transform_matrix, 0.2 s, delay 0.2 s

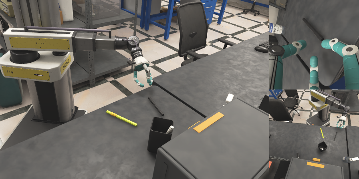R 139 711 73, 72 41 -56, -48 -28 -83, 37, tips 0 -26 147, 23 13 147, -23 13 147. Camera 1168 707 746, -82 -5 -58, -10 99 6
matrix: 0.499 -0.484 0.719 0.139 -0.867 -0.281 0.412 0.711 0.002 -0.829 -0.560 0.073; gripper: 0.037; thumb: 0.000 -0.026 0.147; index: 0.023 0.013 0.147; middle: -0.023 0.013 0.147

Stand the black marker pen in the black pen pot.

matrix: 0.498 -0.472 0.727 0.139 -0.867 -0.273 0.417 0.711 0.002 -0.838 -0.545 0.055; index: 0.023 0.012 0.147
